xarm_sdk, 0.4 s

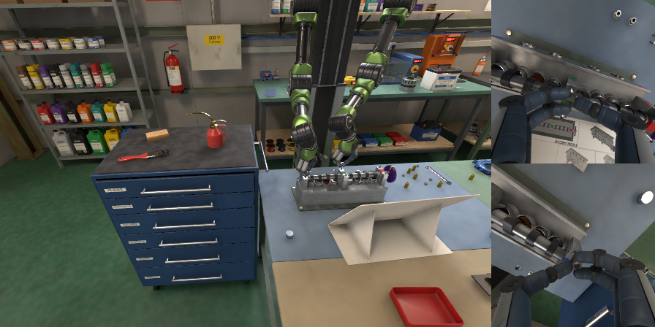R 532 -265 177, 0 0 -100, 64 -77 0, 1, tips 0 -9 128, 12 11 132, -12 7 129. L 484 -77 177, 0 0 -100, -23 97 0, 3, tips 0 9 128, 12 -12 131, -12 -9 131. Base. Camera 1364 -581 802, -83 4 -56, 6 100 -2
right.set_servo_cartesian([531.8, -265.4, 177.4, -179.9, 0.1, 39.6])
right.set_gripper_position(5)
right.move_thumb(0.0, -8.8, 127.9)
right.move_index(11.5, 11.2, 132.0)
right.move_middle(-11.5, 6.9, 129.1)
left.set_servo_cartesian([483.6, -77.4, 177.1, 179.9, -0.2, -166.8])
left.set_gripper_position(18)
left.move_thumb(0.0, 8.9, 128.5)
left.move_index(11.5, -12.5, 131.0)
left.move_middle(-11.5, -9.2, 130.5)
base.move(0.0, 0.0, 0.0)

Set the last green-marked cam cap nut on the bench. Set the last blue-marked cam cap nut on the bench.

right.set_servo_cartesian([526.7, -265.5, 187.2, -179.9, -0.1, 28.2])
right.set_gripper_position(0)
right.move_thumb(0.0, -5.8, 125.9)
right.move_index(11.5, 3.3, 126.2)
right.move_middle(-11.5, 4.8, 128.7)
left.set_servo_cartesian([478.1, -77.5, 187.7, 179.8, 0.0, -178.0])
left.set_gripper_position(0)
left.move_thumb(0.0, 7.2, 127.8)
left.move_index(11.5, -7.0, 128.1)
left.move_middle(-11.5, -5.8, 128.5)
base.move(0.1, 0.0, 0.0)
